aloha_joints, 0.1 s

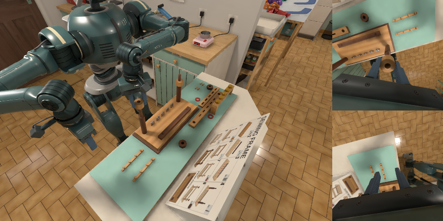R joints 91 80 -80 116 -85 100 -53, 372 -370 242, 0 0 -100, -100 1 0, 42. L joints 96 -9 -85 79 95 -95 -122, 378 -140 249, 0 0 -100, -50 -86 0, 36. Torso joints 419. Base. Camera 762 -433 712, -43 52 -74, 78 62 -2
[1.673, -0.165, -1.477, 1.371, 1.654, -1.664, -2.125, 0.33, 1.580, 1.396, -1.393, 2.030, -1.485, 1.738, -0.923, 0.38, 0.419, 0.000, 0.000, 0.000]

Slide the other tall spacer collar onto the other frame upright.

[1.651, -0.163, -1.493, 1.380, 1.636, -1.647, -2.122, 0.24, 1.581, 1.395, -1.393, 2.029, -1.485, 1.738, -0.923, 0.38, 0.419, 0.000, 0.000, 0.000]
